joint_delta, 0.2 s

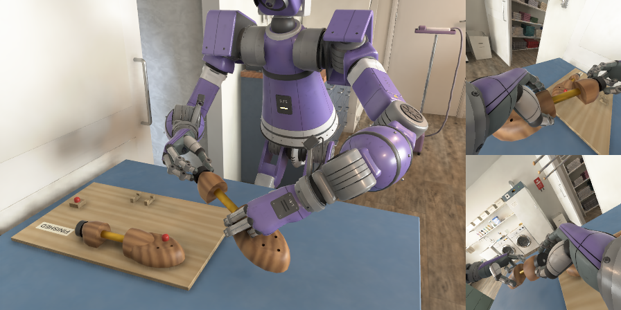R joints 44 21 -27 117 20 -46 84, 556 1 194, 33 87 -35, 94 -33 8, 33, tips 13 20 124, 24 65 125, 7 71 125, -10 43 55. L joints 84 37 -50 61 108 -65 -4, 609 140 141, -33 -64 -70, -90 43 3, 55, tips 14 -11 124, 24 -80 125, 6 -82 126, -10 -43 55. Torso joints 441. Base. Camera 1166 415 559, -80 -43 -41, -47 88 -1

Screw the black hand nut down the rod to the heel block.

R499498501500500498502502t500499500i500502500m500502500r500500500 L498501504501505500495485t505443478i497532492m499527492r500500500
